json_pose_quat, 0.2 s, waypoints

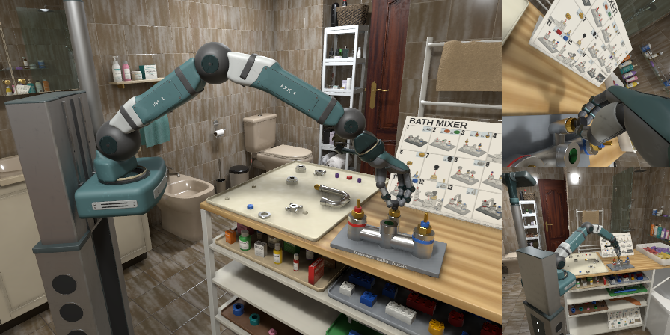R 769 -162 992, 4 -26 -97, 99 10 1, 12, tips 16 35 124, 25 63 125, 7 61 124. Base. Camera 358 -923 1359, 6 95 -31, 100 -8 -4
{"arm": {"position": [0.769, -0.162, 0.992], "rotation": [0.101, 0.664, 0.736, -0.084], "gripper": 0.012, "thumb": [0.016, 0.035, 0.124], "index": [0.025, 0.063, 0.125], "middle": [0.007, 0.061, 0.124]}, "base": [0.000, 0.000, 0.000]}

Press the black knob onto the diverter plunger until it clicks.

{"arm": {"position": [0.768, -0.162, 0.981], "rotation": [0.095, 0.663, 0.737, -0.086], "gripper": 0.000, "thumb": [0.021, 0.074, 0.102], "index": [0.021, 0.042, 0.116], "middle": [0.005, 0.043, 0.115]}}
